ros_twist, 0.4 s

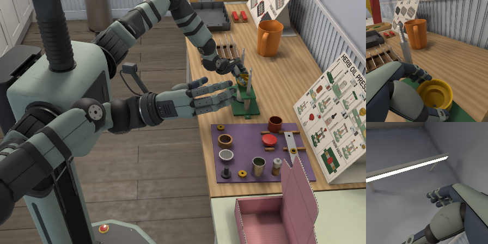R 475 -134 604, 70 70 11, 61 -67 42, 81, tips 13 -10 103, 18 89 104, 3 90 105, -11 90 102. L 458 613 119, 66 6 -75, 9 -100 0, 53, tips 13 -6 105, 20 -71 105, 5 -72 105, -8 -36 48. Base. Camera 584 -730 1032, -21 73 -65, 96 27 -1

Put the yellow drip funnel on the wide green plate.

right_twist: {linear: {x: 0.000, y: 0.000, z: 0.000}, angular: {x: 0.00, y: 0.00, z: 0.00}}
right_gripper: {position: 0.081}
right_thumb: {thumb_x: 0.000, thumb_y: 0.000, thumb_z: 0.000}
right_index: {index_x: 0.000, index_y: 0.000, index_z: 0.000}
right_middle: {middle_x: 0.000, middle_y: 0.000, middle_z: 0.000}
right_ring: {ring_x: 0.000, ring_y: 0.000, ring_z: 0.000}
left_twist: {linear: {x: 0.002, y: 0.000, z: -0.024}, angular: {x: 0.00, y: 0.00, z: 0.00}}
left_gripper: {position: 0.038}
left_thumb: {thumb_x: 0.000, thumb_y: 0.000, thumb_z: 0.000}
left_index: {index_x: 0.000, index_y: 0.000, index_z: 0.000}
left_middle: {middle_x: 0.000, middle_y: 0.000, middle_z: 0.000}
left_ring: {ring_x: 0.000, ring_y: 0.000, ring_z: 0.000}
cmd_vel: {linear: {x: 0.000, y: 0.000}, angular: {z: 0.000}}
